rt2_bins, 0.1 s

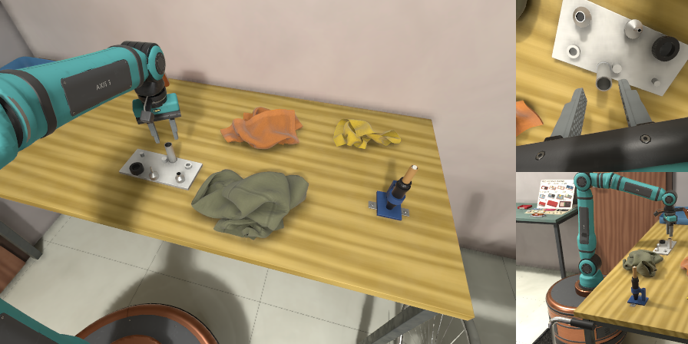R 620 -34 110, -1 -1 -100, -39 92 0, 41. Base. Camera 39 -353 653, 66 6 -75, 10 -100 1

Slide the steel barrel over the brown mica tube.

0 128 128 128 128 128 128 159 128 128 128
